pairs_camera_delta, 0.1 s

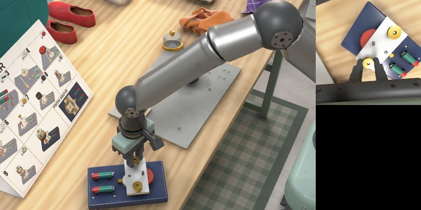R -62 146 1181, -1 69 73, -66 54 -52, 24. Base. Camera 1027, 0 -69 -73

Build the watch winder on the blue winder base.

position x=+0 y=+1 z=+1 rotation rx=-0.1 ry=+15.8 rz=+16.6 grip=-24
